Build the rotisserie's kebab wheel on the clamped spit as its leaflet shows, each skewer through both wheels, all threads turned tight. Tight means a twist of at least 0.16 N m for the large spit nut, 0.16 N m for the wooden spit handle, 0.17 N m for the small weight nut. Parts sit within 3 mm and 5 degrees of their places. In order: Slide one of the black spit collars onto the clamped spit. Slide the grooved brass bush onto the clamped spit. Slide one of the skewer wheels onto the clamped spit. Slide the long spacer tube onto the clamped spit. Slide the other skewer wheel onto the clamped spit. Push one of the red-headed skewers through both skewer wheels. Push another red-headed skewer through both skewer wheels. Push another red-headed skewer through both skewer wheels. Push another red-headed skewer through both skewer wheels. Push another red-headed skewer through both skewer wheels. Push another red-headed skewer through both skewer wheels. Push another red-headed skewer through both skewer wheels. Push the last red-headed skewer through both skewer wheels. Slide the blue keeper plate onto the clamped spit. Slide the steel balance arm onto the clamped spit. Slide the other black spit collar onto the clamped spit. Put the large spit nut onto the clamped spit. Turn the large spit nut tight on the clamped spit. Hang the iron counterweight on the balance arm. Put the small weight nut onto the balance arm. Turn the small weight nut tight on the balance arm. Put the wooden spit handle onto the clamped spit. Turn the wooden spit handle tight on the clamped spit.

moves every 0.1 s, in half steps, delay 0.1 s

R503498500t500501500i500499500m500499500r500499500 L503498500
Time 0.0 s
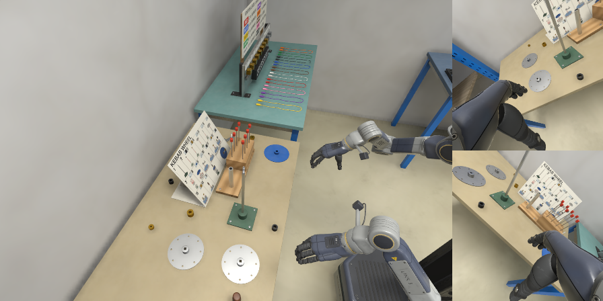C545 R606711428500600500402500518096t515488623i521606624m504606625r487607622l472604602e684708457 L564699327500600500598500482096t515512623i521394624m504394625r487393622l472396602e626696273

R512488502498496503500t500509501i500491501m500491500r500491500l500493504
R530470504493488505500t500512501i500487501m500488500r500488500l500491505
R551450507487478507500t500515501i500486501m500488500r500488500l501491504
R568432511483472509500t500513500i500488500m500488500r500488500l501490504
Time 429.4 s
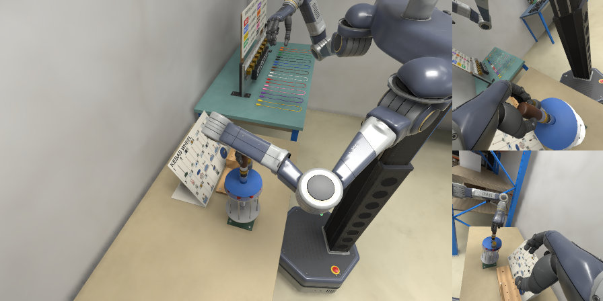C545 R551595497496591458417474451056t515511624i524582625m507582626r490540566l479539560e614621539 L509656396500600500428500430025t515473624i523434625m506434625r490457556l478458551e544613330

L500502497498562499500
L500502497500520500500
hold
hold
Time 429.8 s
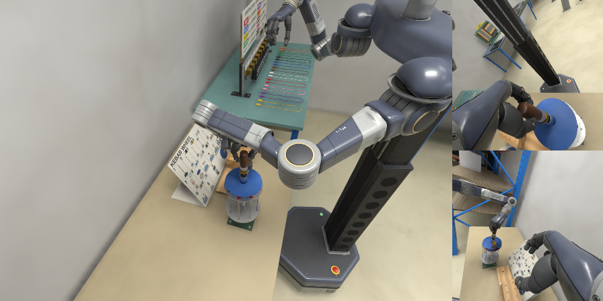C545 R551596497496591458417474451056t515511624i524582625m507582626r490540566l479539560e614621539 L509656396500600500404500472025t515473624i523434625m506433625r490457556l478458551e536604339

L501502498499498502500t500491498i499506498m500505499
L501500498499488502500t500497500i500502500m500501500
L500500497499454502500t500501500i500499500m500499500e517508465
L500502497500418500500t501502500i500497500m500498500
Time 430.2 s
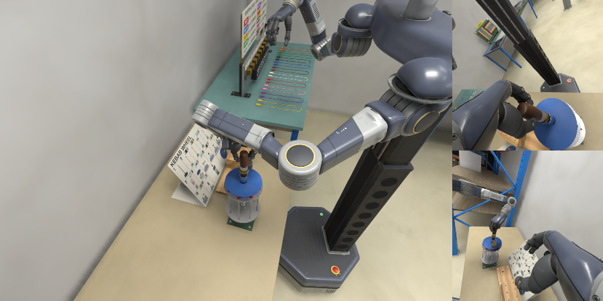C545 R551595497496591458417474451056t515511624i524582625m507582626r490540566l479539560e614621539 L509656396500600500405500469026t514474624i524434625m506433625r490457556l478458551e536605339

L502502497500398500500t501504500i499497500m500497500e552526422
L502498497502392501500i500497500m500497500
L502498497502390501500i500498500e571524421
L504498498502390501500
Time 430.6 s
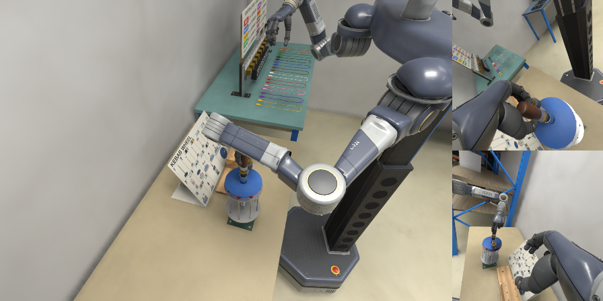C545 R551595497497591458417474451056t515511624i524582625m507582626r490540566l479539560e614621539 L509656395500600499447499415033t515477624i523429626m506429626r490457556l478458551e547610323

L504498501502396501500
L503496502502402501500e553498456
L503498500502410501500
L503498500502414501500i500499500r500501502l500501501e527506483
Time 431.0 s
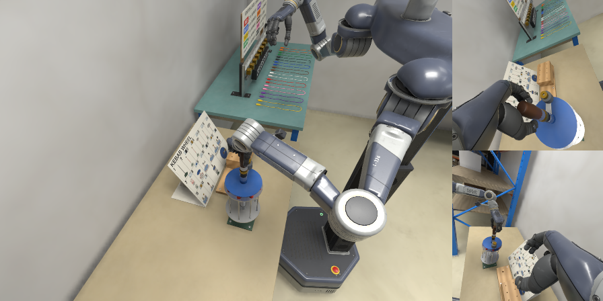C545 R551595496496591458417474451056t515511624i524582625m507582626r490540566l479539560e614621539 L509656395500600499524499403035t515478624i524428626m506428626r490457556l478458551e561612310

L504500501501416498500t500501500r500502506l501502505
L503500500500416500500r500502504l501503505
L502500501500414500500r500502506l501502506
L502498501500406500500r500501505l500500503
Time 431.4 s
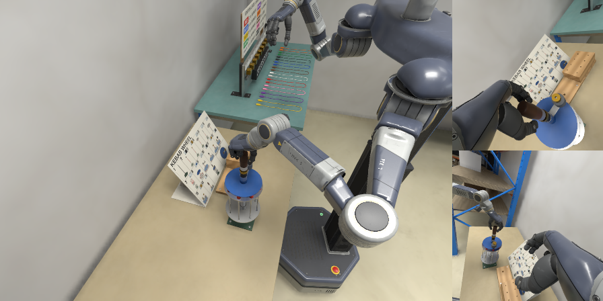C545 R551595496497591458417474451056t515511624i524582625m507582626r490540566l479539560e614621539 L509656395501600499582499443036t515478624i524427626m506428626r490459560l479461555e563615310

L500498500499398502500l500499503
L500498500499392502500r500500502l500500502e434532586
L503500500500392500500r500500501
L503500500497420500500r500500501e452518579
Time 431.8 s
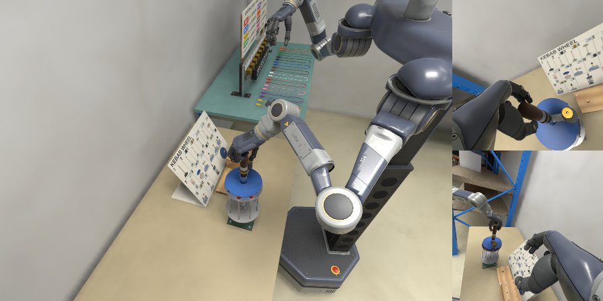C545 R551595496496591458417474451056t515511624i524582625m507582626r490540566l479539560e614621539 L509656396500600501599500517036t515479624i524427626m506428626r490460565l478461559e551623327

L504500498496462499500
hold
hold
hold
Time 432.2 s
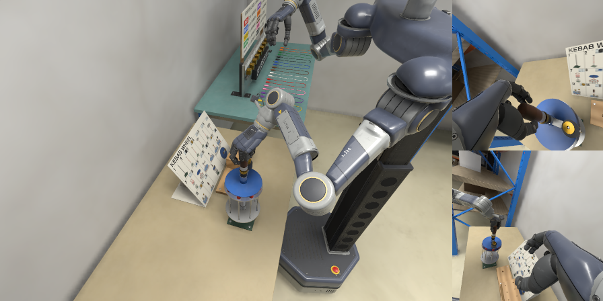C545 R551596497497591458417474451056t515511624i524582625m507582626r490540566l479539560e614621539 L509656396500600500591500542036t515479624i524427626m506428626r490460566l478461559e548624332

hold
Lt500495500i500506500m500506500
hold
Li500506500m500506500
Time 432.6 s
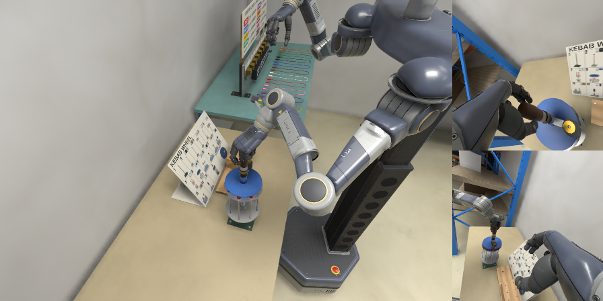C545 R551595497496591458417474451056t515511624i524582625m507582626r490540566l479539560e614621539 L509656396500600500591500542034t515478624i524428626m506429626r490460566l478461559e548624332

Lt500497499i500502499m500502499
Lt502482495i499509497m499508496r500500498l501500498
Lt504468488i498515495m499515493r500500497
L501500498502510501500t504464485i498517494m499516492l501499497
L501500498500550500500t504463485i497519494m500517493r500500497
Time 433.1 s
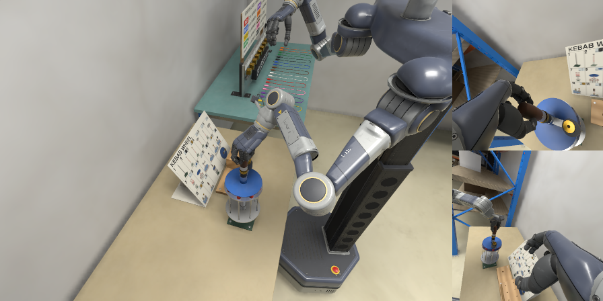C545 R551595497496591458417474451056t515511624i524582625m507582626r490540566l479539560e614621539 L509656396500600500592500539023t515473624i524434625m506435624r490460563l479461557e548624331

L501500496500590500500t504465485i497518494r500500497l501500498e550472412
L501500496501606498500t504467487i497517495m500516494r500500497l500500498
L502500497501606498500t503471489i498514495m499513494r500500497l500500498
L504500498502602501500t501476492i498512496m499511496l500500498e547446435
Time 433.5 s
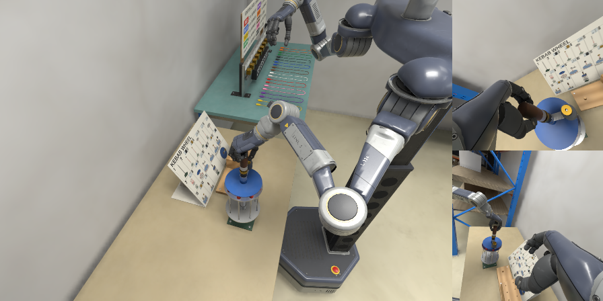C545 R551595496496591458417474451056t515511624i524582625m507582626r490540566l479539560e614621539 L509656396501600499597499477023t516473624i524434625m506435625r490460560l479460555e556619317

L504502498502596501500t500482495i499509497m500508497r500499497l500499498e520404447
L504502498501586498500t500486496i499508498m501506498l500499498e499394466
L502500497501578498500t499487497l500499498e492428488
L502500497501574498500t499486496m500507498r500499499
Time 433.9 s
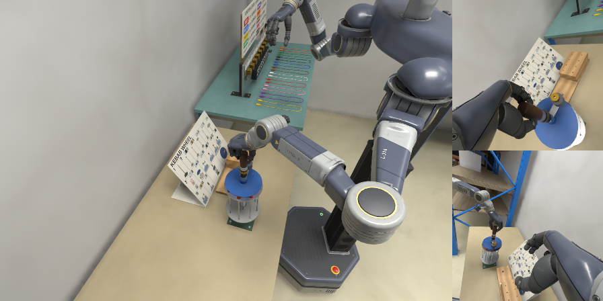C545 R551596497496591458417474451056t515511624i524582625m507582626r490540566l479539560e614621539 L509656396500600499560499420024t516473624i524433625m506434625r490459557l479459552e561602306

L502500497503578500500t500480494i498512497m500510497l500499499
L502500497503586500500t500477493i498513496m499511496r499499499
L502500497501592498500t501477492i498514496r499499499e455524543
L502500497498600499500t500478493r499499499
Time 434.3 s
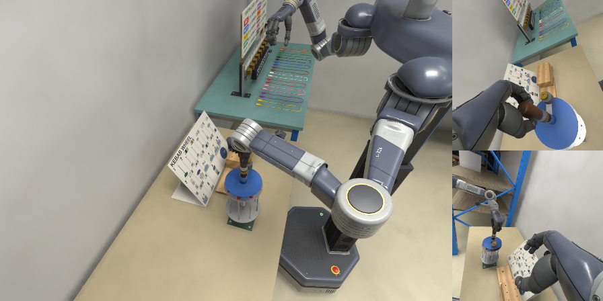C545 R551595497496591458417474451056t515511624i524582625m507582626r490540566l479539560e614621539 L509656396500600500503500400024t515472624i524433625m506434625r490458556l478458551e558603310

L502500497498606499500t500479493i498513496e430496572
L502500497498608499500t500480494r500499500
L502500497500610500500t500481494m501511496e435482588
L502500497500610500500i498512497m501510496
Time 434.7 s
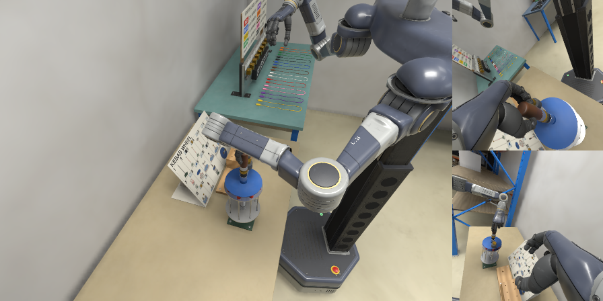C545 R551596497496591458417474451056t515511624i524582625m507582626r490540566l479539560e614621539 L509656396499600500431500428024t515472624i524433625m505434625r490457556l478458551e544603324

L502500497498592499500t501482494e455476582
L502500497498548499500t501482495i498511497
Lt501483495m500509497
L502500494
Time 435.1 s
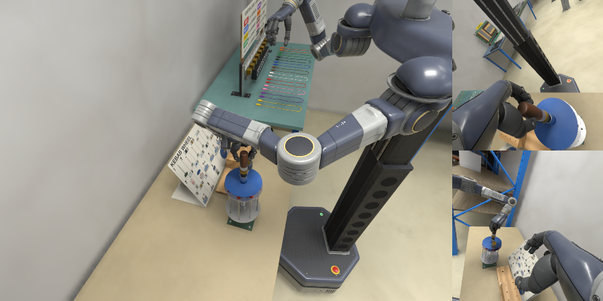C545 R551596497497591458417474451056t515511624i524582625m507582626r490540566l479539560e614621539 L509656396500600500404500473024t515473624i524433625m506434625r490457556l478458551e535599339

Li498510497
Lt501490497i499506498m500505498
L501498496499496502500t501498500i500501500m500501500
L501498496499478502500t500501500i500499500m500499500
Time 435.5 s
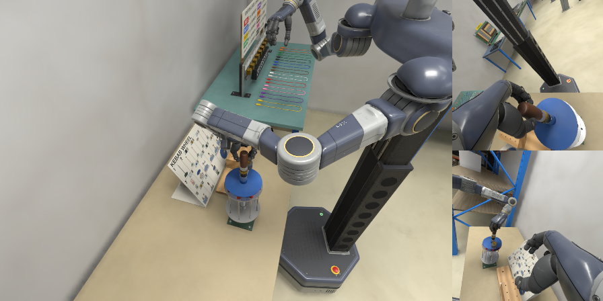C545 R551595497496591458417474451056t515511624i524582625m507582626r490540566l479539560e614621539 L509656396500600500404500472025t514473624i524433625m506434625r490457556l478458551e535599339

L502500494500442500500t500503500i500498500m500498500
L504502495502410501500t500504500i500497500m500497500e541520426
L502500497502394501500t501504500i500496500m500496499r500501501l500501501
L502498497502390501500r500500503e566518414
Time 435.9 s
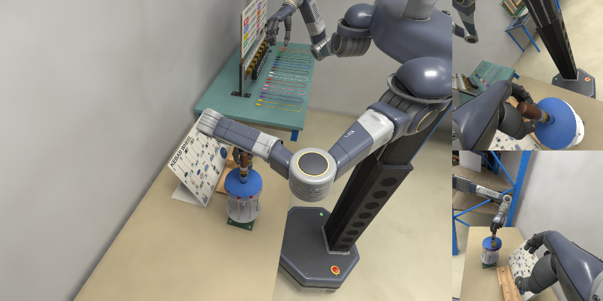C545 R551596497497591458417474451056t515511624i524582625m507582626r490540566l479539560e614621539 L509657395500600499428499431032t514477624i524430626m506429626r490457556l478458551e540602330

L503498500502390501500m500498499r500501504l501502505e568506421
L504498501503392500500r500503504l501501503
L503496502503400500500r500503504l501501506e555480444
L503496502502410501500m500501501r500502504e539454457
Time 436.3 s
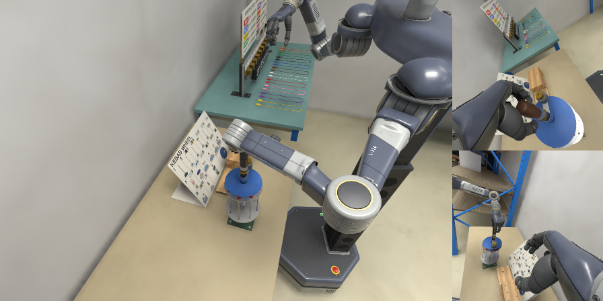C545 R551595496496591458417474451056t515511624i524582625m507582626r490540566l479539560e614621539 L509657395500600499501499400036t515478624i524427626m506427625r490460561l478460555e554604313

L502496501502420501500r500500502l500501504e521442473
L502498501502430501500r500500502l500500502
L504500501502436501500e497448498
L504498501502436501500r500499502
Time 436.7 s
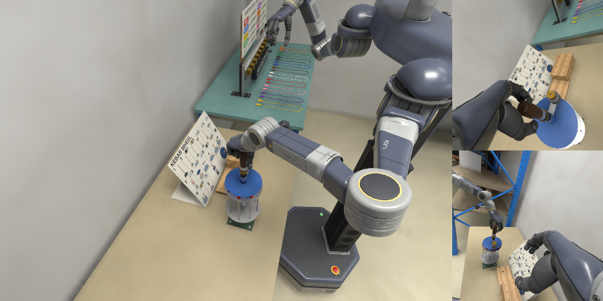C545 R551595496497591458417474451056t515511624i524582625m507582626r490540566l479539560e614621539 L509657395500600499555499417036t515478624i524427625m506428626r490461564l478461559e559592306

L504498501503434500500
L503498500502432501500
L503498500500426500500e469532526
L500498500500410500500
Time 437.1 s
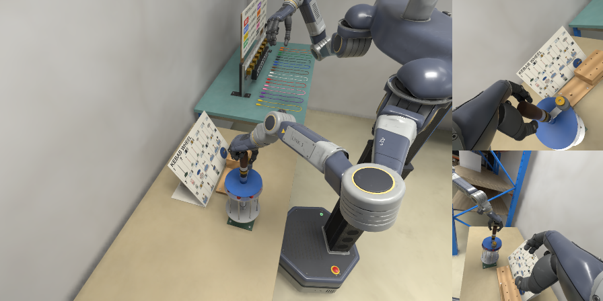C545 R551595496496591458417474451056t515511624i524582625m507582626r490540566l479539560e614621539 L509656396500600500589500454036t515478624i524427625m506428626r490460566l478461560e557591308

L500500500500398500500e433540574
L500500500499392502500e426536592
L502498501497404500500
L504498501498446499500
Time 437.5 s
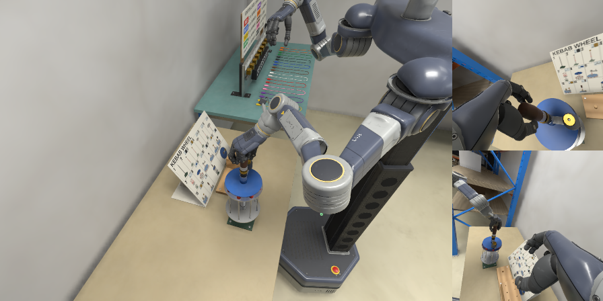C545 R551595496497591458417474451056t515511624i524582625m507582626r490540566l479539560e614621539 L509656396500600501596500527036t515478624i524427625m506428626r490460566l478461560e545599322

L504500498498482499500
hold
hold
hold
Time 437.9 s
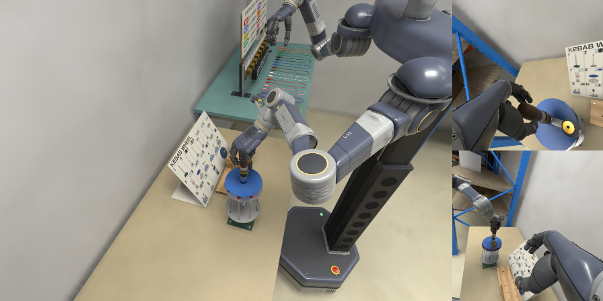C545 R551595497496591458417474451056t515511624i524582625m507582626r490540566l479539560e614621539 L509656396500600500591500542036t515478624i524427625m506428626r490460566l478461560e541602329

hold
hold
hold
L501500498
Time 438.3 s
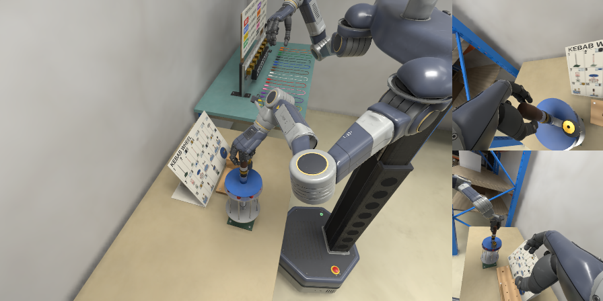C545 R551596497497591458417474451056t515511624i524582625m507582626r490540566l479539560e614621539 L509656396500600500591500542036t515478624i524427625m506428626r490460566l478461560e541602329

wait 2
Li500502500m500503500
Lt500496501i500506500m500506500
hold
Lt500496500i500506500m500504500
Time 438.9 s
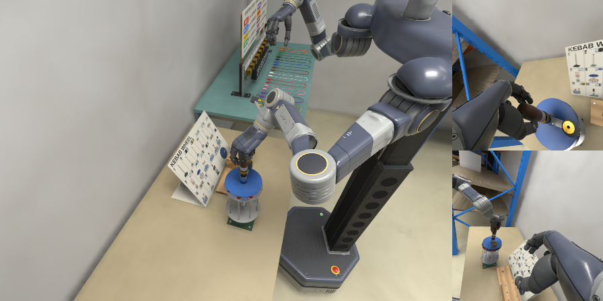C545 R551595497496591458417474451056t515511624i524582625m507582626r490540566l479539560e614621539 L509656396500600500591500542031t515477625i524431626m506432626r490460566l478461560e541602329

Li499501499m500502499
Lt501484496i499507498m500508497r500500498l500500498
L502500497500502500500t503473491i498512496m499513494r500500497l501500497
L502498497500532500500t503469489i498514496m499515494r500500497e515482471
L501498498500576500500i498514496m499515494r500500497l501499497
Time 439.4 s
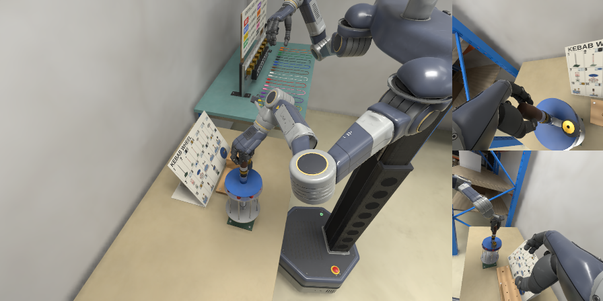C545 R551595497496591458417474451056t515511624i524582625m507582626r490540566l479539560e614621539 L509656396500600500591500541025t515474624i524435625m506434625r490460564l479461558e541602329

L502498497502602501500t502471490r500500497e564462413
L504500495502608501500t502473490i499512496m500513495r500500497l500500498
L502500497500598500500t501476492i499511497m500511496r500500497l500500498e557458441
Re498498499 L502500497501582498500t500481494i499509497m500509496l500500498e536440465
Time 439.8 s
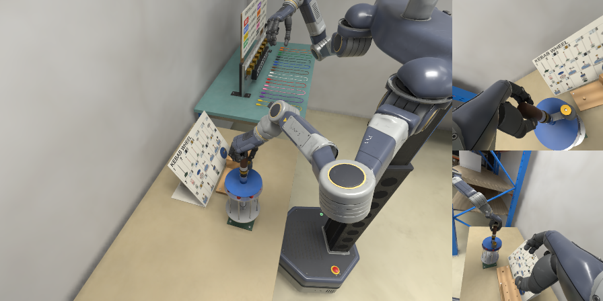C545 R551595496496591458417474451056t515511624i524582625m507582626r490540566l479539560e614621539 L509657396500600499597499475024t516473624i524435625m506435625r490460561l479460555e552594313

L502500497503572500500t499484496i498508498m500508497r500499497l500499498
L502498497502564501500t499487496i498507498m500507497l500499498
L501498496502560501500t499488497l500499498
L501500496500560500500r500499499
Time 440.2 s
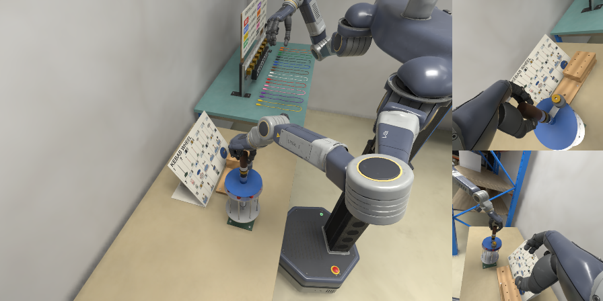C545 R551596497496591458417474451056t515511624i524582625m507582626r490540566l479539560e614621539 L509656396500600499568499427024t516473624i524434625m506434625r490459557l478459552e558584308

Re496500502 L500498497500560500500t499483496i499509498m500509497e496530502
L498498496500568500500t499479494i498511497m500511496r499498499
L500498497501578498500e481560518
L500500497503586500500t498482494i498511497
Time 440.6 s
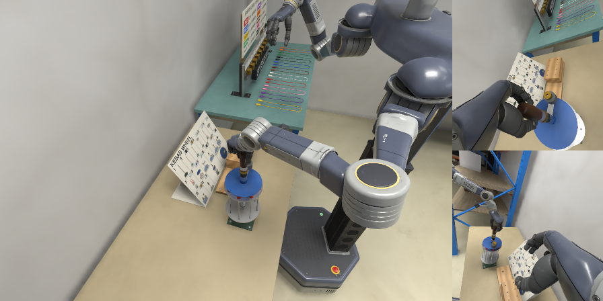C545 R551596497496591458417474451056t515511624i524582625m507582626r490540566l479539560e614621539 L509656396500600499528499404024t516473624i524434625m506434625r490458556l478459551e557590308

L500500497500596500500t498483495i499510497m500510496e446530554
L500500497500606500500t497484495
L500500497500610500500e431502583
L500500497500610500500
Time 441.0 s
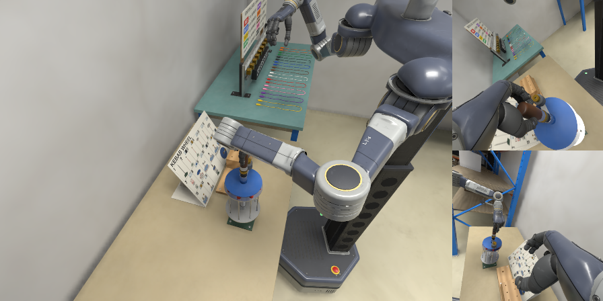C545 R551595497496591458417474451056t515511624i524582625m507582626r490540566l479539560e614621539 L509657396500600500449500414024t516473624i524434625m505434625r490457556l478459551e544598323

L500498497498610499500t498483495e439484599
L500498497498596499500
L500498500500554500500
hold
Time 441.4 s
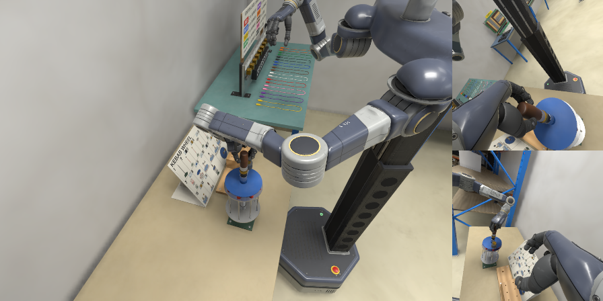C545 R551596497496591458417474451056t515511624i524582625m507582626r490540566l479539560e614621539 L509657396500600500406500466024t515473624i524434625m505434625r490457556l478459551e535596337

L501498498500502500500
hold
Lt499489497i499507498m500507497
L500498500500498500500t500497500i500502500m500502500
